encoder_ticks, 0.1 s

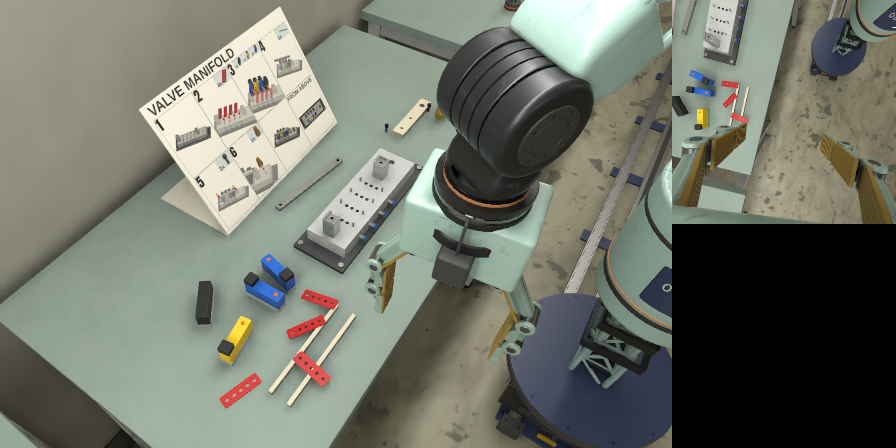R joints 30 24 106 1 49 -37, 636 -346 1147, 1 0 -100, -12 99 0, 139. Torso joints 151. Camera 969 -280 1733, -52 -35 -78, -56 83 0
2389,2323,3255,2055,2608,1622,139,151

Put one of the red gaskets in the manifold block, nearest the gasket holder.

2417,2349,3244,2091,2576,1393,99,151
